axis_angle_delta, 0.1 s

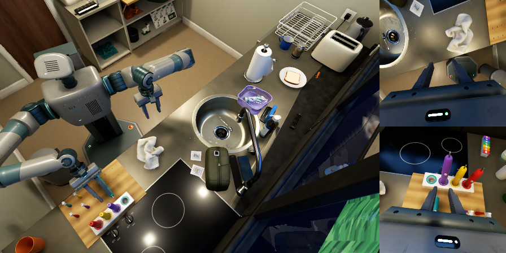R 648 -81 1000, 64 16 -75, 25 -97 0, 37. L 408 310 1118, 9 1 -100, 8 -100 0, 60. Base. Camera 996 142 2065, -39 27 -88, 51 86 4

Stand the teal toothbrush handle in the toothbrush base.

right position: -2.0 0.0 -1.4; rotation: -0.25 0.97 0.00 17.7
base: 0.0 0.0 0.0
